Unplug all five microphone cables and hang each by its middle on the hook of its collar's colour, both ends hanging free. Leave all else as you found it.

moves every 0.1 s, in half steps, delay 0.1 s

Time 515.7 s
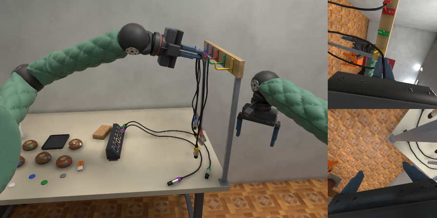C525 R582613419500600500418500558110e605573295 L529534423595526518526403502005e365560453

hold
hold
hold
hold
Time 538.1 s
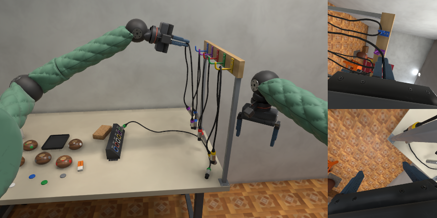C525 R582613419500600500418500558110e605573295 L525534484595526518526403502005e359571454

hold
L500496496
hold
L500496496
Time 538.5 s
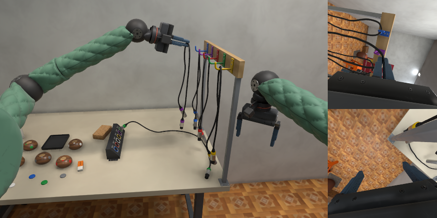C525 R582613419500600500418500558110e605573295 L525534484595526518526403502005e359571455

L500496496
hold
hold
hold
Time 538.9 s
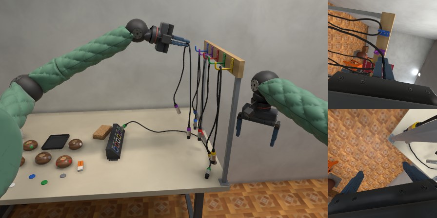C525 R582613419500600500418500558110e605573295 L525534484595526518526403502005e359571455

hold
hold
hold
hold
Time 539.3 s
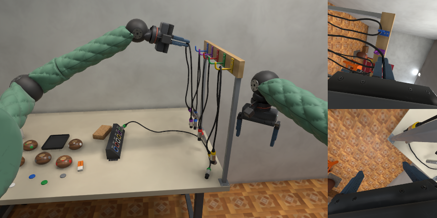C525 R582613419500600500418500558110e605573295 L525534484595526518526403502005e359571455

hold
hold
hold
hold
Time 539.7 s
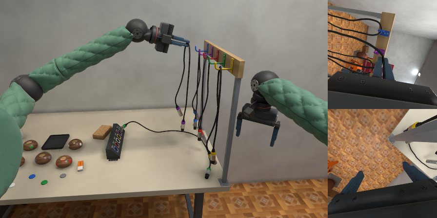C525 R582613419500600500418500558110e605573295 L525534484595526518526403502005e359571455

hold
hold
hold
hold
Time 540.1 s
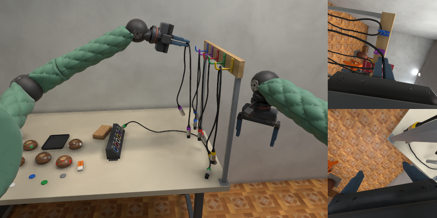C525 R582613419500600500418500558110e605573295 L525534484595526518526403502005e359571455

hold
hold
hold
hold
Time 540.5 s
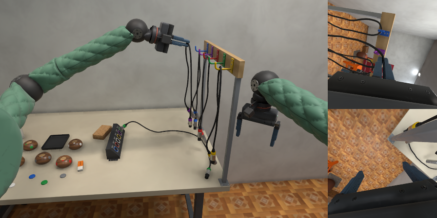C525 R582613419500600500418500558110e605573295 L525534484595526518526403502005e359571455

hold
hold
hold
hold
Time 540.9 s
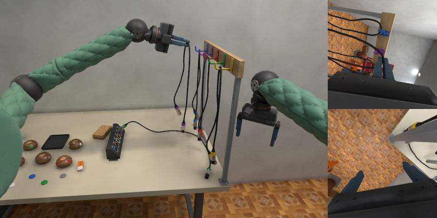C525 R582613419500600500418500558110e605573295 L525534484595526518526403502005e359571455

hold
hold
hold
hold
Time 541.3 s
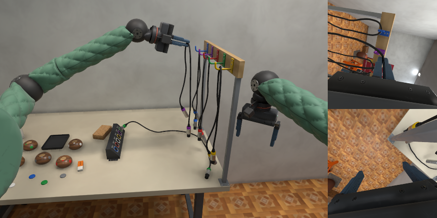C525 R582613419500600500418500558110e605573295 L525534484595526518526403502005e359571455

hold
hold
hold
hold
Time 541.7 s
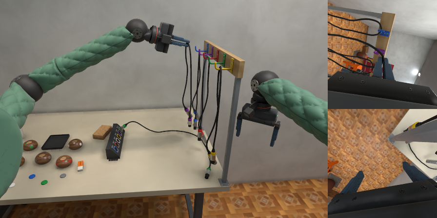C525 R582613419500600500418500558110e605573295 L525534484595526518526403502005e359571455

hold
hold
hold
hold
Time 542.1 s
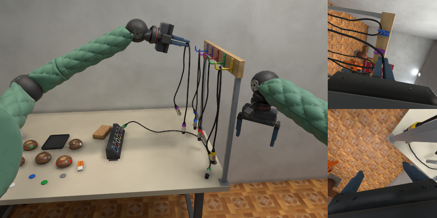C525 R582613419500600500418500558110e605573295 L525534484595526518526403502005e359571455

L513496501
L526496506
L532498509
L532498509
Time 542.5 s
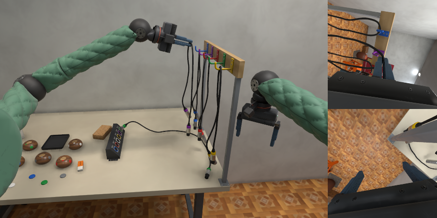C525 R582613419500600500418500558110e605573295 L529534485595526518526404502005e362571455

L530496508
L528496507
L531498507
L530502508e542502504
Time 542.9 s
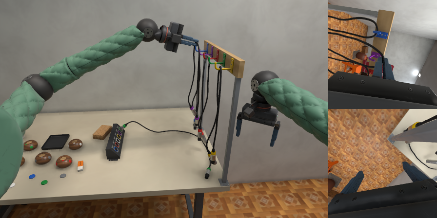C525 R582613419500600500418500558110e605573295 L536535487595526518526404502005e369571456

L530508508
L527512509
L525522508
L522524506
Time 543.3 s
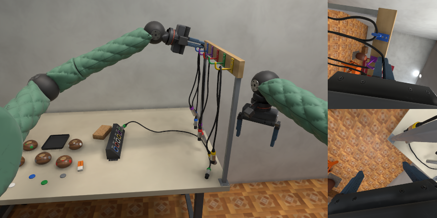C525 R582613419500600500418500558110e605573295 L543538490595526518526404502005e375571456

L513524501
L501518498501500498540
L497508498
hold
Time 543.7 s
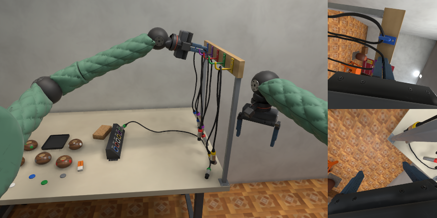C525 R582613419500600500418500558110e605573295 L545543491595525518526403501005e377574457

hold
hold
hold
hold
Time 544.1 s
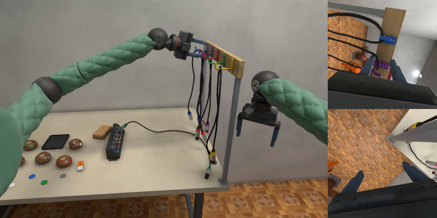C525 R582613418500600500418500558110e605573295 L545543491595525518526403501045e377574457

hold
hold
hold
L496496500
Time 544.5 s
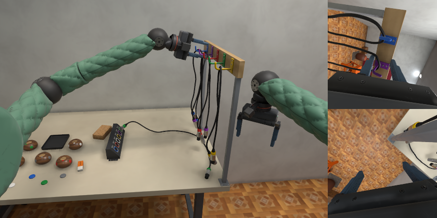C525 R582613419500600500418500558110e605573295 L545543491595525518526403501045e377574457

hold
L497496498
hold
hold
